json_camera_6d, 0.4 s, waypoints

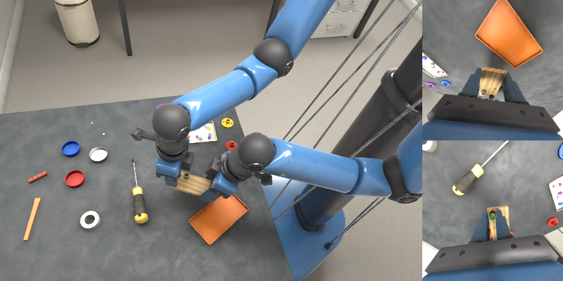R -95 94 782, -8 58 81, 24 -78 58, 18. L -4 122 798, -42 44 79, -28 77 -58, 49. Camera 809, 8 -57 -81
{"right": {"position": [-0.095, 0.094, 0.782], "rotation": [-0.967, -0.242, 0.075, 0.240, -0.780, 0.578], "gripper": 0.018}, "left": {"position": [-0.004, 0.122, 0.798], "rotation": [0.863, 0.463, 0.204, -0.276, 0.768, -0.578], "gripper": 0.049}}

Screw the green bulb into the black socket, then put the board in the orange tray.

{"right": {"position": [-0.095, 0.094, 0.781], "rotation": [-0.996, -0.003, -0.093, -0.051, -0.818, 0.573], "gripper": 0.018}, "left": {"position": [-0.004, 0.121, 0.798], "rotation": [0.865, 0.460, 0.200, -0.276, 0.769, -0.576], "gripper": 0.039}}
